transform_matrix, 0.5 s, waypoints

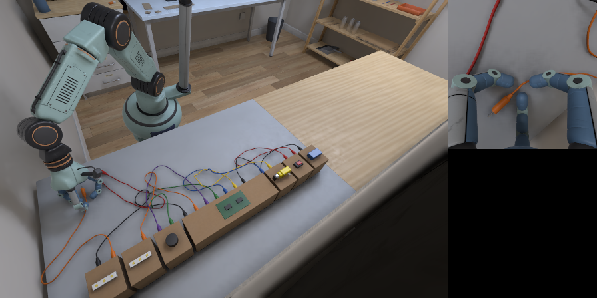R 440 -376 4, 35 -3 -94, 39 -90 18, 25, tips 0 -22 132, 17 10 132, -17 10 133. Base. Camera 885 -189 636, -50 38 -78, 54 84 6
matrix: 0.854 0.388 0.346 0.440 0.425 -0.904 -0.035 -0.376 0.300 0.177 -0.938 0.004; gripper: 0.025; thumb: 0.000 -0.022 0.132; index: 0.017 0.010 0.132; middle: -0.017 0.010 0.133
base: 0.000 0.000 0.000

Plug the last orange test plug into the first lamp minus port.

matrix: 0.854 0.388 0.347 0.422 0.425 -0.904 -0.035 -0.375 0.300 0.178 -0.937 0.064; thumb: 0.000 -0.020 0.132; index: 0.017 0.010 0.133; middle: -0.017 0.011 0.133
